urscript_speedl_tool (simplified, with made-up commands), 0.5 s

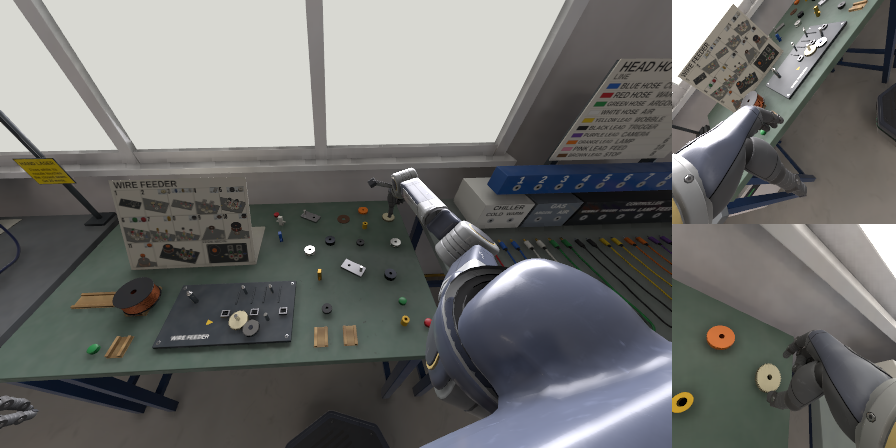R 227 594 721, 0 100 0, 20 0 98, 40, tips 15 9 124, 15 84 125, 6 43 74, -10 40 66, -21 39 59. L -566 514 3, 0 100 0, -34 0 -94, 96, tips 15 12 123, 21 -106 124, 4 -106 125, -13 -107 122, -28 -104 102. Base. Head -32 43. Camera 646, 0 69 73, 100 0 0

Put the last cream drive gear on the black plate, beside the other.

right: speedl(in_tool([0.000, -0.001, 0.046, 0.00, 0.02, 0.00]), a=5)
right: rq_move(149)
right: set_thumb([0.000, 0.000, 0.000])
right: set_index([0.000, 0.000, 0.000])
right: set_middle([0.000, 0.000, 0.000])
right: set_ring([0.000, 0.000, 0.000])
right: set_little([0.000, 0.000, 0.000])
left: speedl(in_tool([0.000, 0.000, 0.000, 0.00, 0.00, 0.00]), a=5)
left: rq_move(0)
left: set_thumb([0.000, 0.000, 0.000])
left: set_index([0.000, 0.000, 0.000])
left: set_middle([0.000, 0.000, 0.000])
left: set_ring([0.000, 0.000, 0.000])
left: set_little([0.000, 0.000, 0.000])
set_base([0.000, 0.000, 0.000])
set_head([0.00, 0.00])
